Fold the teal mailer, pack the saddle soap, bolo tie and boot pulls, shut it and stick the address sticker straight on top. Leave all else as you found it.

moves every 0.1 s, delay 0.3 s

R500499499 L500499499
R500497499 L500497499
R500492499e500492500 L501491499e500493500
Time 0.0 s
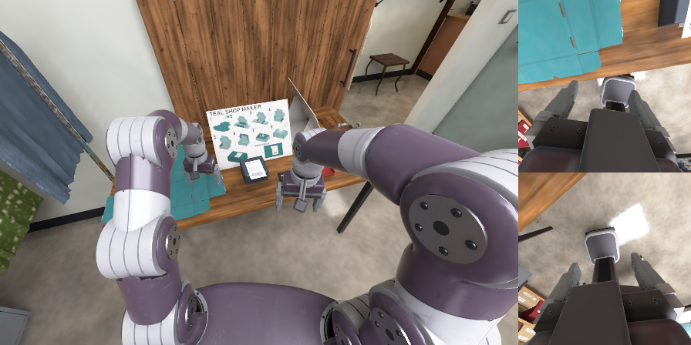C548 R523629327500600499600500492094e540538269 L445656372500600499600500492094e447558316

R501485499e500484501 L501484499e500485501
R501478498e500478500 L501477499e500478501
R500472498e501477498 L500473499e500476499
R500472499e500477499 L500473499e500476499
R500475499e500477500 L500474499e500477500
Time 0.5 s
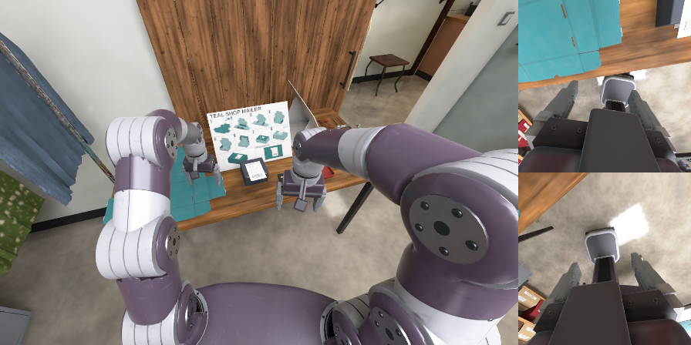C548 R523629327500600499600500492094e540539269 L445655372500600499600500492094e447559315

R501477499e500477501 L500476499e500477500
R500476499e500476501 L500475499e500477500
R500477499e500477501 L501476499e500477500
R500477499e500478500 L501477499e500478500
R501477499e500478500 L501478499e500478501
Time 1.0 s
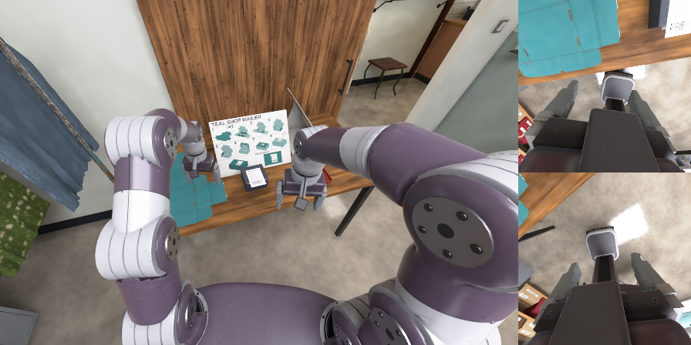C548 R523627327500600499600500492094e540539269 L444654372500600499600500492094e447559315

R501479499e500479501 L500479499e500478501
R500485499e499481503 L500484499e500482503
R500492499e499488503 L500492498e500490502
hold
hold
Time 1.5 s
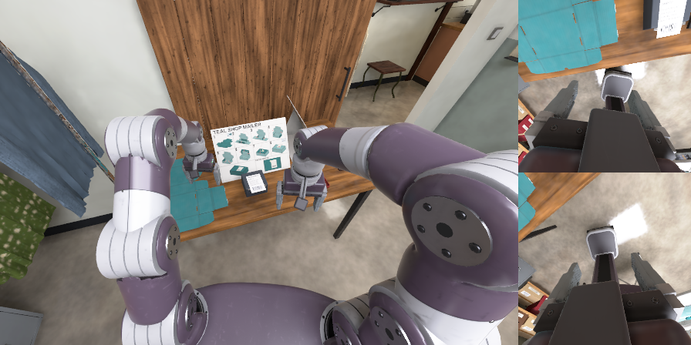C548 R523628327500600499600500492094e540538269 L445654373500600499600500492094e447559315

hold
hold
hold
B502504503
B506512509
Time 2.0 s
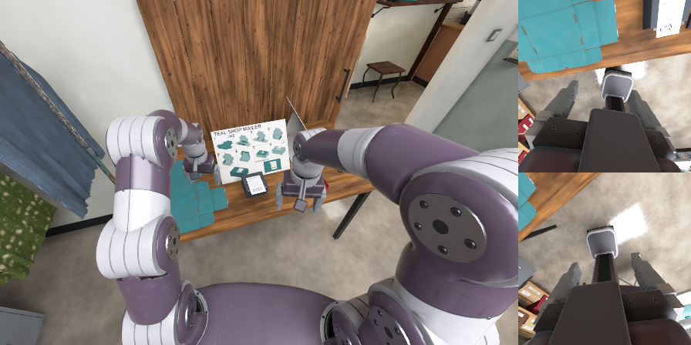C548 R523629327500600499600500492094e540538269 L445656372500600499600500492094e447558316

B512522516
B517532523
B521542529
B525550534
B528555539
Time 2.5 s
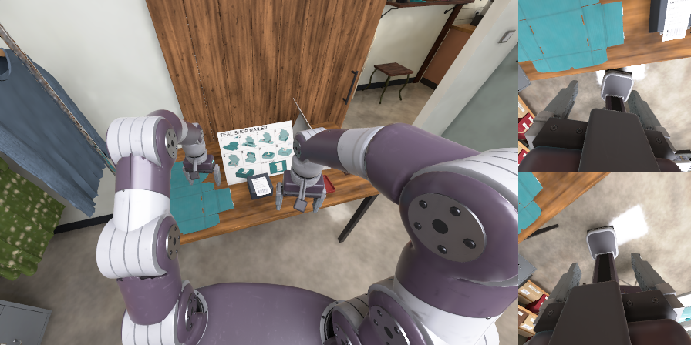C547 R522629328500600499600500492094e540538269 L444655373500600499600500492094e447558316

B529559542
B530562544
B530563544
B529560542
B528556540
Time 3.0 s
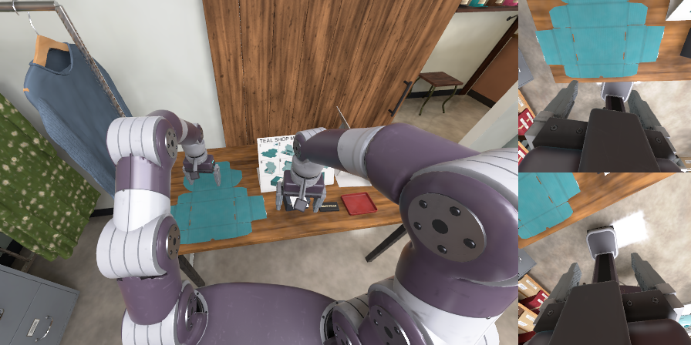C548 R523629327500600499600500492094e543538267 L444656372500600499600500492094e451558314

B525551536
B522543531
B518535525
B513525518
B507515510
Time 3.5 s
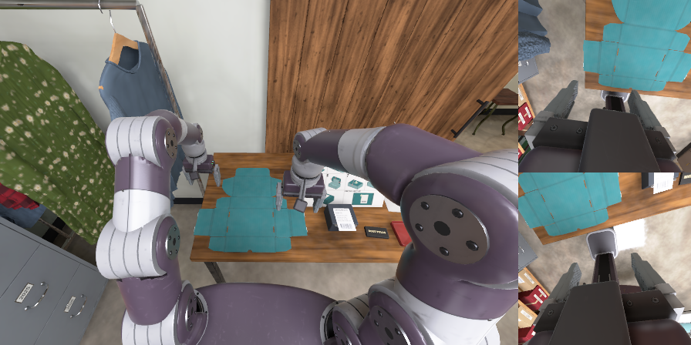C548 R523629327501600499600499492094e544537266 L445656372501600499600499492094e451558313

hold
hold
hold
hold
hold
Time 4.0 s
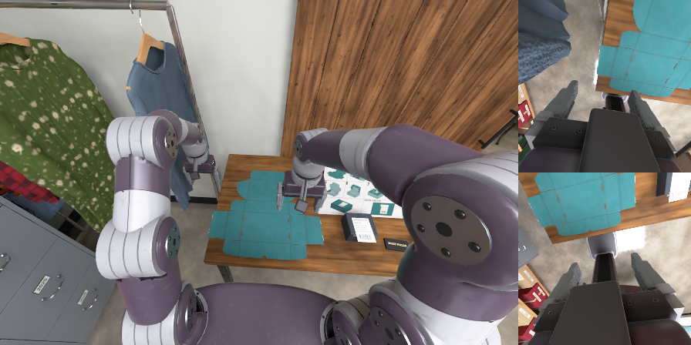C548 R524629327501600499600499492094e542537268 L446656372501600499600499492094e449558314

hold
hold
hold
hold
hold
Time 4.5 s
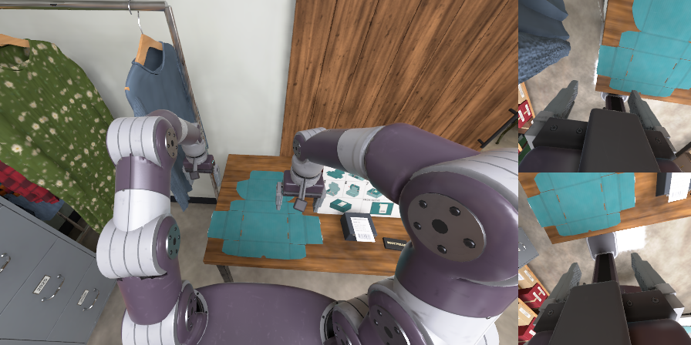C548 R523629327500600499600499492094e541538269 L445656372500600499600500492094e448558315

R500504503501493501500 L504503495500507500490
R499510508502485502500 L508506490499515499479
R499516512503482502500 L513509485498518499500
R499520516503482502500 L516511482499518499490
R498523518503482502500 L518514478499519499500
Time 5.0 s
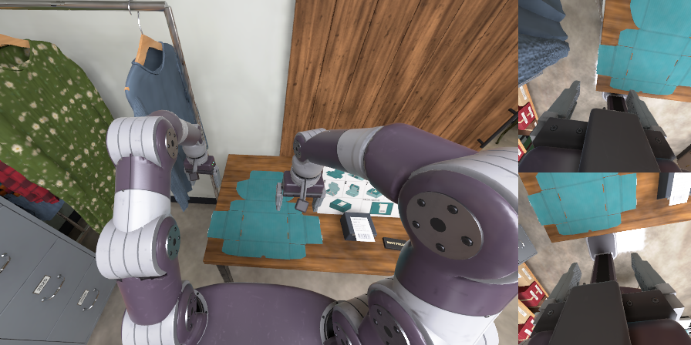C548 R523630328499600500600501499094e540538270 L446657371500600499599500485073e448558315

R498526520503481502500 L520516476499519498490
R498526521504481503500 L521517476498518498500
R498527521504482503500 L521517476498518499489
R497527521504482502500 L521516476499518499500
R497527520504482502500 L520516475499518499490
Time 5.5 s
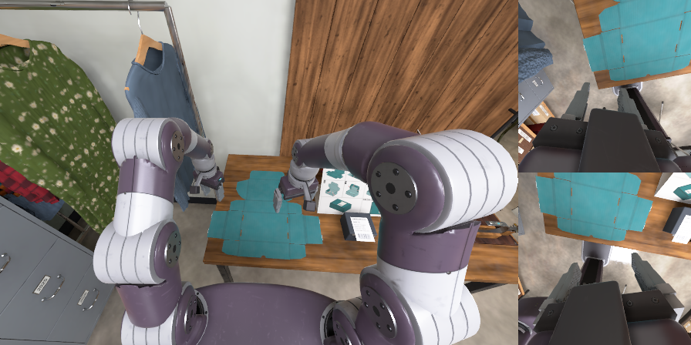C548 R522642338495600503595504532094e538541281 L454664361502600496588497453053e451557313

R498527520504482502500 L520516475498518498500
R498526521504482502500 L521516476498518498490
R497526522503482503500 L521517476499518498500
R497526521503482503500 L520516476499518499489
R498527521504482502500 L520516476498518499500
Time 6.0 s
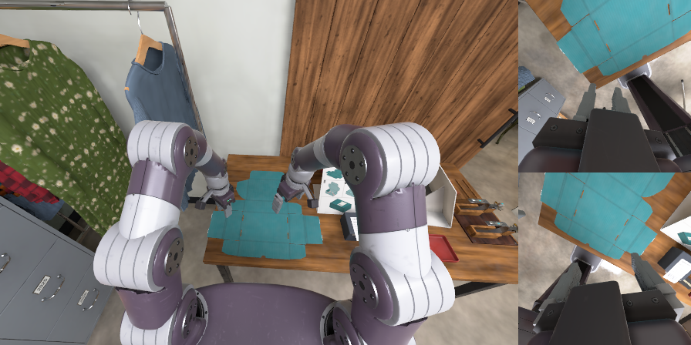C548 R520656349489599506579505561094e536549296 L465673349502600493568493427022e457558312

R498527520504482502500 L521516475498518498489
R497527520504482503500 L520517475499518498500
R497526521504482503500 L520516476499518498500
R497526521504481502500 L520516476499518498500
R497527520503481502500 L520516476499518498500
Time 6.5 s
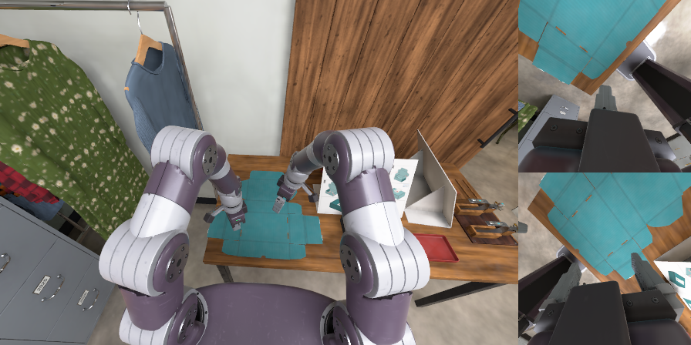C548 R519671360483598505554505584094e536561310 L475682336501599490540490409000e464562312

R497527520503482503500 L520517476498518499500
R498526520504483503500 L520517476498518499500
R498524518504484502500 L519515478499516498500
R498522516503487501500 L517513480499513498500
R498518514502492501500 L514510483499507499500
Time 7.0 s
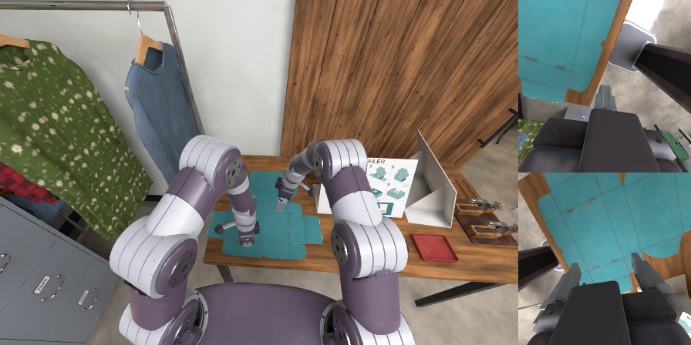C548 R517685371476597503523503597094e537576322 L485691324499599487508487401000e475567312

R498513511 L511508487
R499507506 L506504493500500499500
L502501497
hold
hold
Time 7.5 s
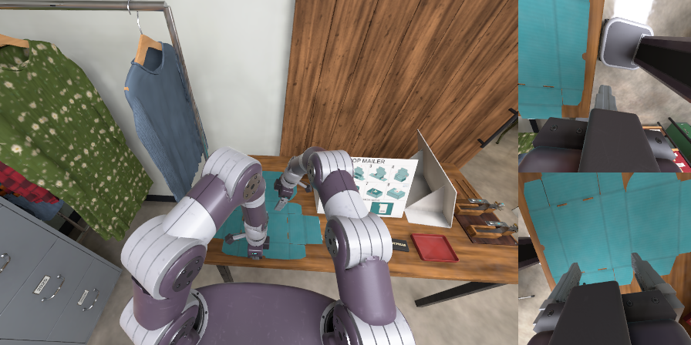C548 R517695378474597501507500600094e537589328 L492698315498599486493486401000e483572309

hold
hold
L500499499
R499498498
hold
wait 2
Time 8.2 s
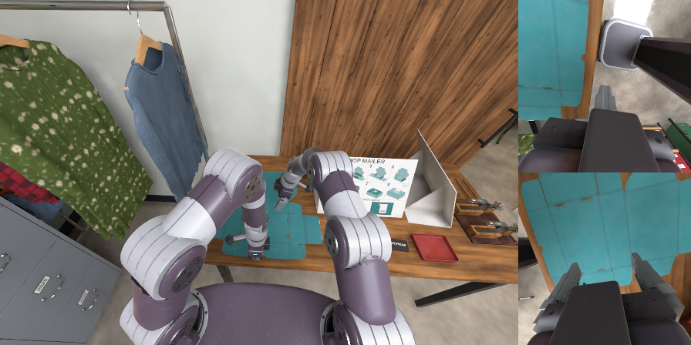C548 R517696379474597502507500600094e537590329 L493698315499599486493486401000e484573309

R497508499 L499507504
R494518500 L498517509
R491528501 L497527515
R490535501 L498533519
R492541500 L498538519
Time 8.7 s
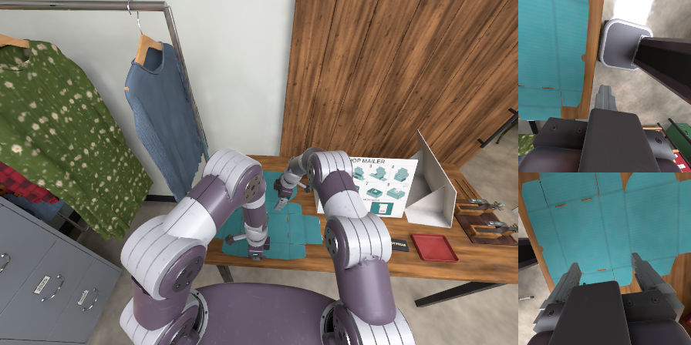C548 R516696379474597502507500600094e536591329 L493699316499599486493486401000e484574310

R494543500 L498540517
R497538499 L499537513
R499531499 L500531508
R500523499 L500523505
R500517499 L500517503
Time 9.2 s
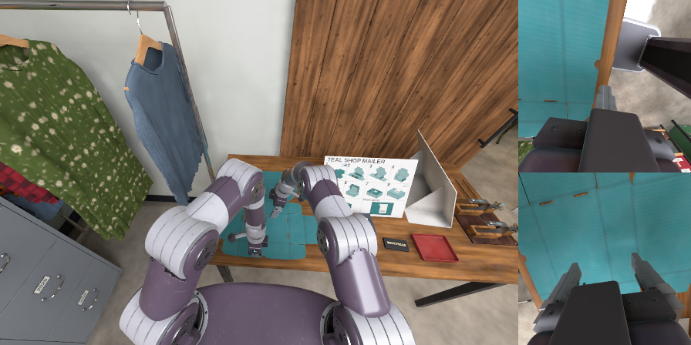C548 R512715379474597501507501600094e534608332 L492717324499599485493485401000e485591320

R500514499 L500514501
R500512499 L500511499
R500508499 L500506499
hold
hold
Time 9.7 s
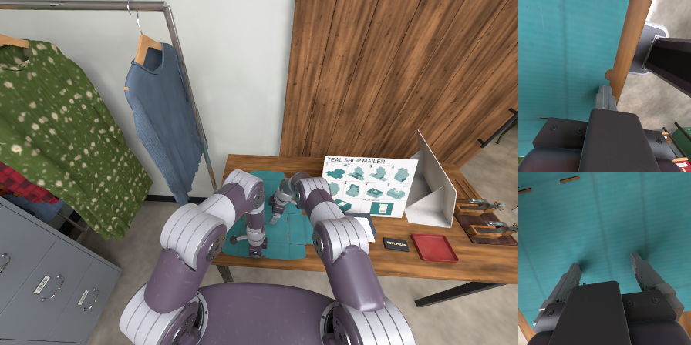C548 R512728379474597502507500600094e533620333 L492729327499599485493485401000e485603324

L499500495
L499495490
L499496484
L500499486
L499505490
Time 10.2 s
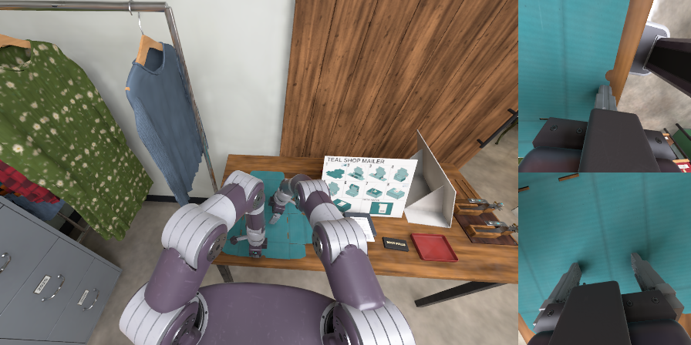C548 R512729380474597501507501600094e534621334 L492729328499599487493487401000e486603325

L500508497
L500505501
L500502504
L501502507
L501501509
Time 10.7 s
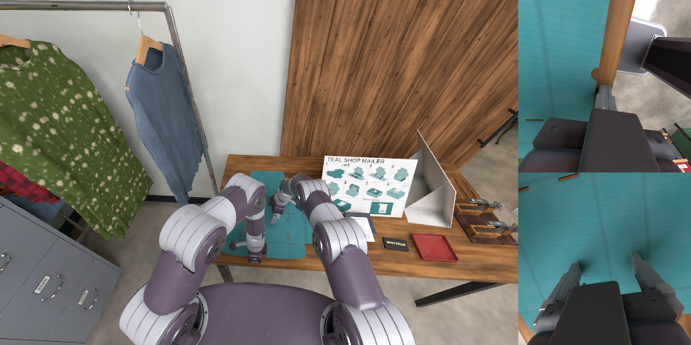C548 R512729380474597501507501600094e534621334 L491730323499599486493486401000e487604322

L501498510
L499495505
L500491504
L500488504
L501486506
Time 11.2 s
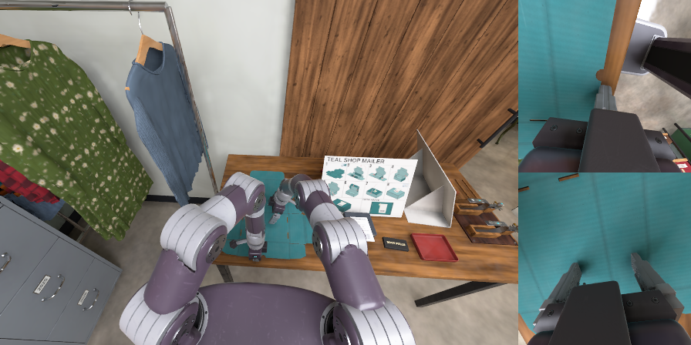C548 R512729380474597501508501600094e534621334 L492729325499599485493485401000e486604323

L501484507
L502482510
L502484510
L500498498502499498500
L499511489504499496500
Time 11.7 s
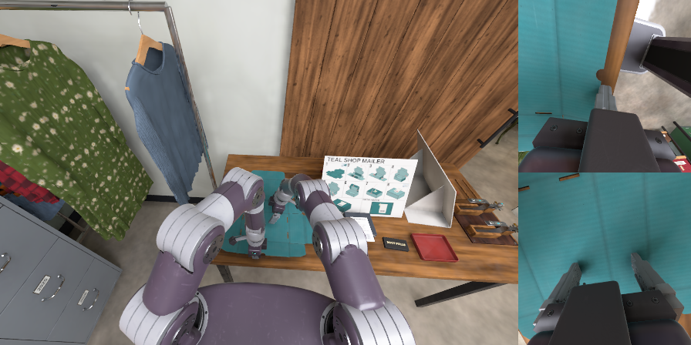C548 R512729380474597502508501600094e534621333 L491724326499599485493485401000e485599323

L499520486505500495500
L499522490504500495500
L499516494503500497500
L500508500
L501502507
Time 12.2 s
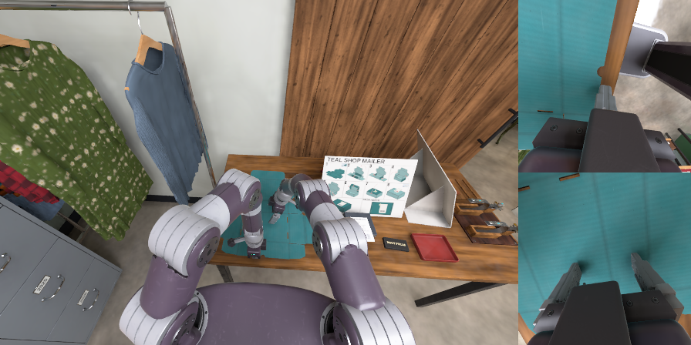C548 R512729380474597502508501600094e534621333 L492725325504599490493490401000e483599319

L501499511
L501495512
L500489508
L501484509
L502482511
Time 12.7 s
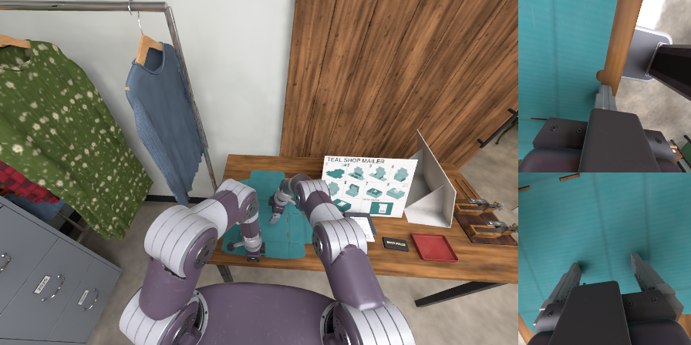C548 R512729380474597502508500600093e534621334 L492730325506600492492493401000e481604318

L503481515
L504480519
L504481524
L501484521
L501488524
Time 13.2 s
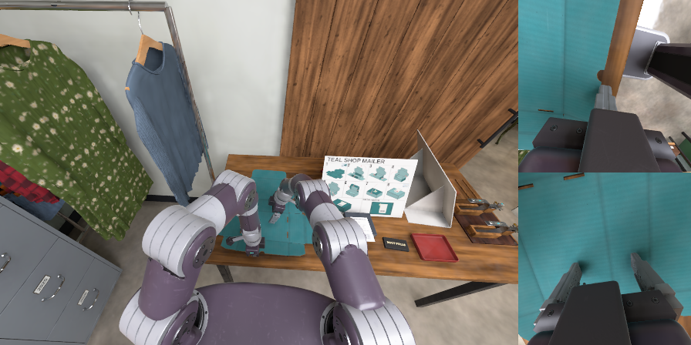C548 R512728381474597502508500600093e534621333 L491723328505599491492491401000e481597320

L501492525
L501495517
hold
L500499500
hold
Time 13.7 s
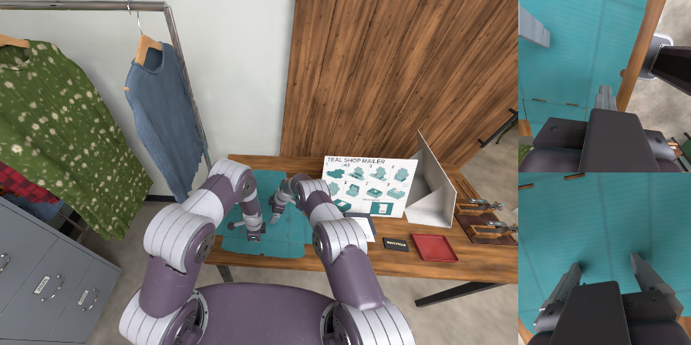C548 R512729380474597502508500600093e534621333 L493716341506600492493493401000e479592324

L500499498
L499496492499501501500
L497493483498501502500
L496495471498501502500
L495501461498501502500
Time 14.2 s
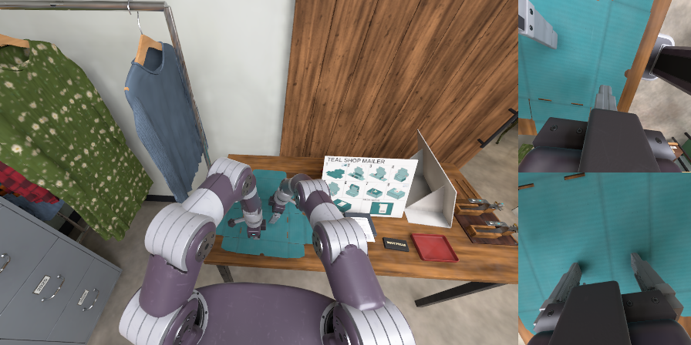C548 R512729380474597502508500600093e534621333 L493715342506600493493493401000e479592324

L494510457498502502500e509503491
L494518459498502502500e511513494
Re500504498 L496526474498501503500e510523499
L498529490498501503500
L500524500498501501500
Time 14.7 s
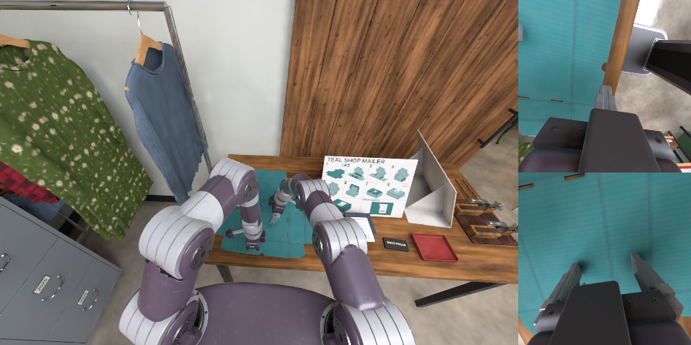C548 R512729380474597502508500600093e534622333 L491715327503599490490490401000e482590320

L500519502499501501500
L499515501
L500511500500500500500
L500506500
hold
